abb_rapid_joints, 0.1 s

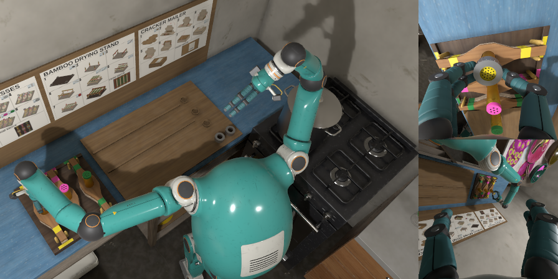R joints 168 53 -50 80 -37 92 154, 182 35 636, 0 67 -75, -64 57 51, 126, tips 0 -75 146, 12 74 147, -12 74 147. L joints 134 129 -113 77 -84 93 -19, 285 711 137, -2 2 -100, 99 12 -2, 38, tips 0 29 145, 12 -28 145, -12 -26 145. Torso joints 401. Base. Camera -459 524 1600, 46 -31 -83, -37 -92 13
T_ROB_R: MoveAbsJ [168.3,53.0,-50.3,80.0,-36.6,92.3,154.2], vmax, fine, tool0;
T_ROB_R: g_MoveTo 126.1;
T_ROB_R: Set_thumb [0.0,-74.9,145.6];
T_ROB_R: Set_index [11.5,73.7,146.7];
T_ROB_R: Set_middle [-11.5,73.7,146.7];
T_ROB_L: MoveAbsJ [134.5,128.6,-113.0,76.5,-83.6,92.7,-19.4], vmax, fine, tool0;
T_ROB_L: g_MoveTo 38.4;
T_ROB_L: Set_thumb [0.0,28.8,144.7];
T_ROB_L: Set_index [11.5,-27.8,145.4];
T_ROB_L: Set_middle [-11.5,-25.6,145.4];
Set_torso [400.7];
Set_base [0.0,0.0,0.0];

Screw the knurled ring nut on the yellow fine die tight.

T_ROB_R: MoveAbsJ [168.7,52.5,-50.5,79.3,-36.8,92.5,154.1], vmax, fine, tool0;
T_ROB_R: Set_index [11.5,73.6,146.8];
T_ROB_R: Set_middle [-11.5,73.6,146.8];
T_ROB_L: MoveAbsJ [134.3,129.3,-114.2,77.1,-83.8,91.0,-48.9], vmax, fine, tool0;
T_ROB_L: g_MoveTo 23.6;
T_ROB_L: Set_thumb [0.0,3.9,135.9];
T_ROB_L: Set_index [11.5,-8.5,140.8];
T_ROB_L: Set_middle [-11.5,-9.9,141.3];
Set_torso [399.7];
